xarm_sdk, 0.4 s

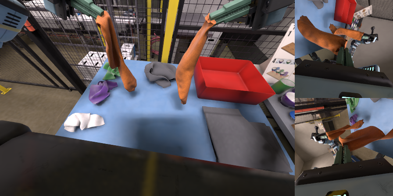R 517 -113 413, 0 89 -46, 1 -46 -89, 3. L 508 195 414, 0 -88 -48, 0 -48 88, 3. Base. Head 8 55. Camera 189 11 499, 57 9 -82, 15 -99 0
right.set_servo_cartesian([517.4, -112.8, 413.3, -117.4, -0.3, 0.5])
right.set_gripper_position(27)
left.set_servo_cartesian([508.3, 194.8, 413.8, 118.9, 0.1, 0.0])
left.set_gripper_position(21)
base.move(0.0, 0.0, 0.0)
head.move(8.5, 54.5)

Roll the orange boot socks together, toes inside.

right.set_servo_cartesian([515.2, -113.4, 412.9, -117.6, -0.3, 0.4])
right.set_gripper_position(2)
left.set_servo_cartesian([506.0, 194.5, 413.7, 119.2, 0.1, 0.0])
left.set_gripper_position(0)
head.move(8.3, 54.5)
